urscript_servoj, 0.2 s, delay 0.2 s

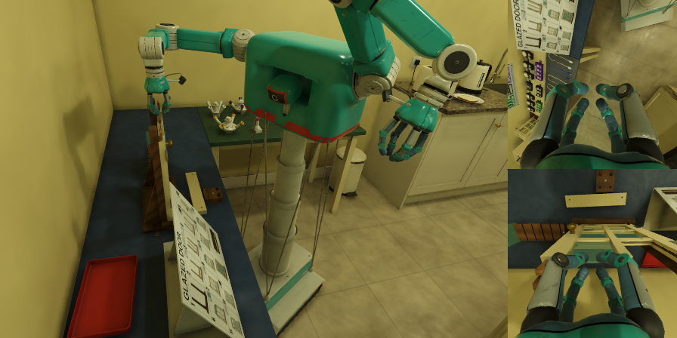R joints 64 73 -56 112 93 -94 39, 414 -318 1146, -3 1 -100, 97 25 -3, 20, tips 0 -17 123, 17 0 123, 0 17 124, -17 0 124. L joints 141 15 117 134 -112 -73 -75, 274 442 1261, 30 -15 -94, -81 -56 -16, 19, tips 0 16 123, 17 0 123, 0 -16 123, -17 0 123. Torso joints 611. Base. Camera 940 606 1585, -63 -55 -55, -69 72 7
servoj([1.1215, 1.2654, -0.9745, 1.9572, 1.6294, -1.6341, 0.6727]) # right
rq_move(214) # right
set_thumb([0.000, -0.017, 0.123]) # right
set_index([0.017, 0.000, 0.123]) # right
set_middle([0.000, 0.017, 0.124]) # right
set_ring([-0.017, 0.000, 0.124]) # right
servoj([2.4652, 0.2700, 2.0434, 2.3449, -1.9620, -1.2700, -1.3102]) # left
rq_move(216) # left
set_thumb([0.000, 0.016, 0.123]) # left
set_index([0.017, 0.000, 0.123]) # left
set_middle([0.000, -0.016, 0.123]) # left
set_ring([-0.017, 0.000, 0.123]) # left
set_torso([0.611])
set_base([0.000, 0.000, 0.0000])

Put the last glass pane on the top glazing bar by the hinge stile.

servoj([1.1633, 1.2923, -0.9379, 2.0398, 1.6981, -1.6784, 0.7513]) # right
servoj([2.4649, 0.2695, 2.0440, 2.3444, -1.9617, -1.2701, -1.3093]) # left
set_index([0.018, 0.000, 0.123]) # left
set_middle([0.000, -0.017, 0.123]) # left
set_base([0.000, 0.000, -0.0003])
